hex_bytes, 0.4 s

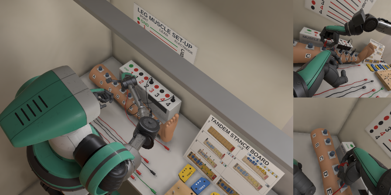R -48 1453 1112, -11 99 7, 1 -7 100, 1, tips 18 34 107, 19 55 110, 6 45 63, -10 43 56, -22 41 51. L -118 1436 969, 64 43 -64, -71 0 -71, 11, tips 18 -28 107, 18 -66 108, 7 -43 74, -10 -40 66, -21 -39 59. Base. Camera 2420, 5 81 58, 100 -6 0

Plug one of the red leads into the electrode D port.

7F27FA88B800800800FFF800800800800800800800800800800800800800800800800800800800800800E07800800800800800800800800800800800800800800800800800800
